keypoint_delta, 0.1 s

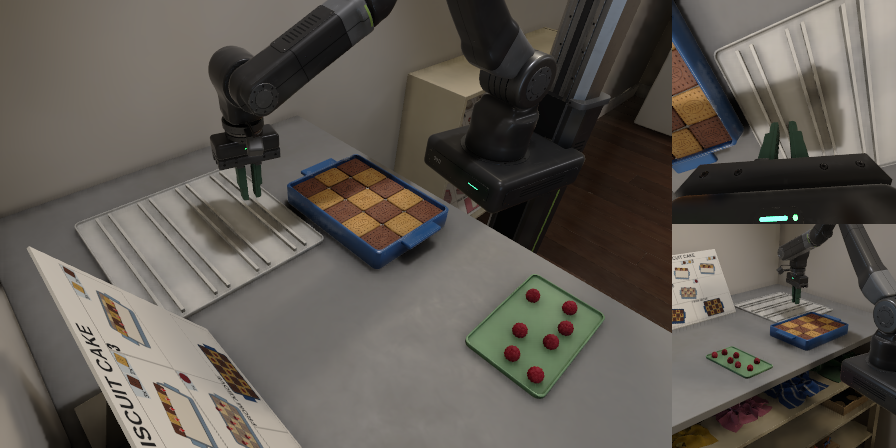R -142 496 685, 1 100 0, -90 1 -45, 13. Base. Camera 1419, 3 64 77, 100 -4 0

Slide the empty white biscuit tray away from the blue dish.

R450510476495500507502500495 B500500500
